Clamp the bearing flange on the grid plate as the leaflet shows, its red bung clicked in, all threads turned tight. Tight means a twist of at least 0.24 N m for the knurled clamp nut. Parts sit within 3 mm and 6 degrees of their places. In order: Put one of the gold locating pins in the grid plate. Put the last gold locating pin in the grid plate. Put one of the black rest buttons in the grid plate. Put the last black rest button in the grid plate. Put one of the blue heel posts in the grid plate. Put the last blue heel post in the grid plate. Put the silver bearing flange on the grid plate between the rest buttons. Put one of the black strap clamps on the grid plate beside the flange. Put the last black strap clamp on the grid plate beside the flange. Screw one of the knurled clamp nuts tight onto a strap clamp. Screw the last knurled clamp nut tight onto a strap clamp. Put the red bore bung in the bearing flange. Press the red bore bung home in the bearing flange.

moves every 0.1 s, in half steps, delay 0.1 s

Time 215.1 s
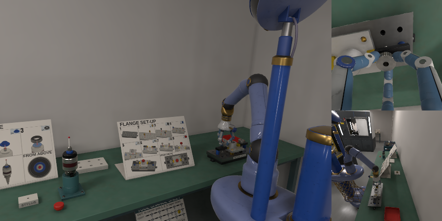C513 R596632614500600500405500532028t500477645i517510645m482515645e609529543

R502498501499604502500
R503498499499604502500
R503500499497604501500
R503500499497606501500
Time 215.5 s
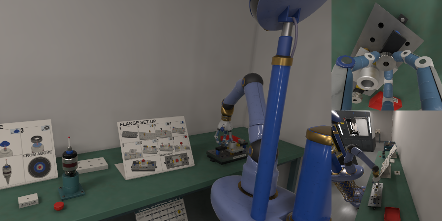C513 R596632614500600500457500590028t500478645i517510645m482515645e603529543

R504500498500604500500m533473471
R504500498500604500500
R502500497499604502500
R502500497499604502500
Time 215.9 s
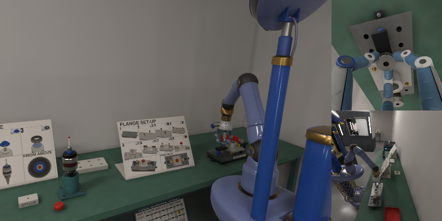C513 R597632614500600500535500594028t500478645i518510645m482515645e597529543

R502500497497604501500i463480470m532472471
R502500497497604501500
R500500496500604500500
R500500496500604500500
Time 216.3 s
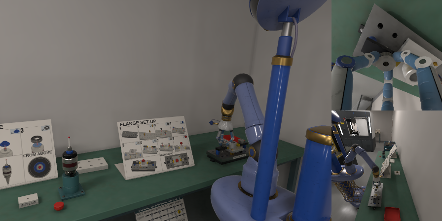C513 R597632614500600500592500540028t500477645i517510645m482514645e592530542

R500500496497604501500
R498500496497604501500
R498500496500604500500
R498500496500604500500
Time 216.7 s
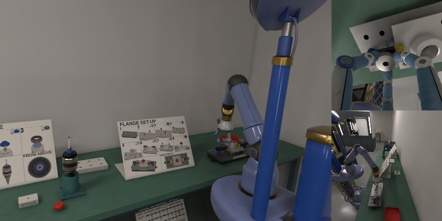C513 R597632614500600500593500462028t500477645i517510645m482514645e586532542

R497500498499604502500
R497500498499604502500
R497500498498602499500
R496500500498584499500i464480471m532472471
